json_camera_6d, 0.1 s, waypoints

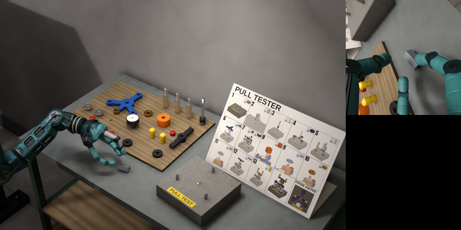R -194 141 1806, 72 68 17, -59 47 65, 43, tips 0 -30 153, 26 15 153, -25 15 153. Base. Camera 1271, -1 -79 -61
{"arm": {"position": [-0.194, 0.141, 1.806], "rotation": [-0.365, 0.568, -0.738, -0.595, 0.468, 0.654], "gripper": 0.043, "thumb": [0.000, -0.030, 0.153], "index": [0.026, 0.015, 0.153], "middle": [-0.025, 0.015, 0.153]}, "base": [0.000, 0.000, 0.000]}

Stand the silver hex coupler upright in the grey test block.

{"arm": {"position": [-0.193, 0.142, 1.807], "rotation": [-0.366, 0.568, -0.737, -0.596, 0.465, 0.655], "gripper": 0.043, "thumb": [0.000, -0.030, 0.153], "index": [0.026, 0.015, 0.153], "middle": [-0.026, 0.015, 0.153]}, "base": [0.000, 0.000, 0.000]}
